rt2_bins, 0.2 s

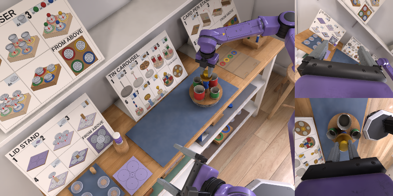R 460 -421 198, 0 0 -100, -93 36 0, 28. L 519 183 478, 83 -49 -26, -35 -83 44, 94. Camera 423 466 1173, 24 -57 -79, -97 -20 -15

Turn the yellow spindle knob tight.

0 128 128 128 128 128 46 202 128 128 128 128 128 128 0
